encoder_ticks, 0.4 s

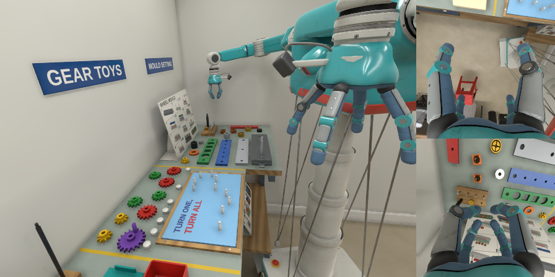R joints 29 84 -35 91 87 -83 -29, 402 -551 253, -1 1 -100, 76 65 0, 27, tips 0 -20 123, 20 0 123, 0 20 123, -20 0 123. L joints 26 99 -22 129 -81 86 -11, 311 413 355, 1 0 -100, 60 -80 0, 126, tips 0 73 123, 73 0 123, 0 -73 123, -73 0 123. Torso joints 607. Base. Camera 511 669 477, -3 -93 -37, -100 6 -7
2378,3007,1648,3078,3042,1107,1719,27,0,-20,123,20,0,123,0,20,123,-20,0,123,2343,3174,1802,3516,1130,3029,1927,126,0,73,123,73,0,123,0,-73,123,-73,0,123,607,0,0,2048

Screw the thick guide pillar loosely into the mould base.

2514,2933,1624,2752,3003,1034,1266,27,0,-20,123,20,0,122,0,20,123,-20,0,123,2343,3173,1802,3516,1129,3029,1927,126,0,73,123,73,0,123,0,-73,123,-73,0,123,607,0,0,2048
